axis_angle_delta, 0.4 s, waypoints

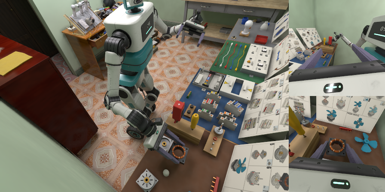R 469 -559 76, 77 -7 -64, -9 -100 0, 74. L 378 66 277, -7 -100 -7, -96 4 28, 128. Base. Camera 473 -819 759, -30 59 -75, 93 35 -10

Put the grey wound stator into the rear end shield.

right position: -7.2 3.2 1.6; rotation: 0.00 -0.01 -1.00 6.2; gripper: 6.4
left position: 0.0 0.0 0.0
